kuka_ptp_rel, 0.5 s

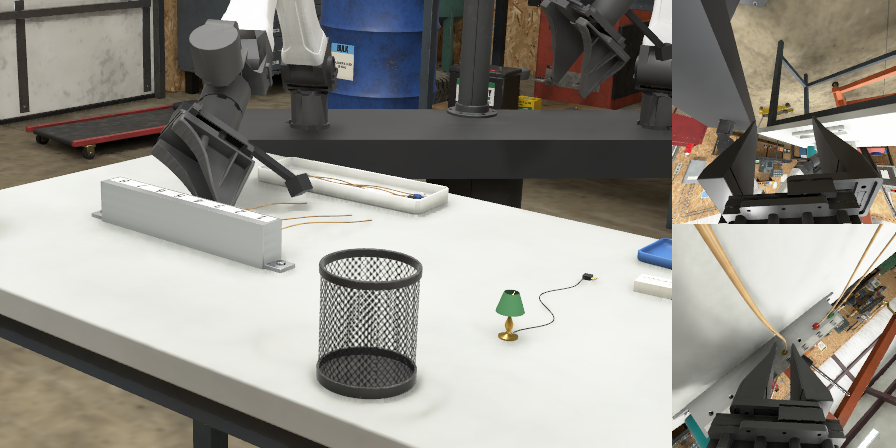R joints -19 42 96 -21 88 50, 651 -460 26, 86 -26 -44, 51 51 69, 20. L joints 37 -8 118 43 61 -32, 270 68 109, 4 -62 -78, 97 21 -13, 75. Camera 1857 -494 389, -95 13 -30, 13 99 3

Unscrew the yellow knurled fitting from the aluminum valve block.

R: PTP_REL {A1 3.46, A2 0.86, A3 -10.67, A4 17.15, A5 10.89, A6 -11.73}
R: GRIP(3.3)
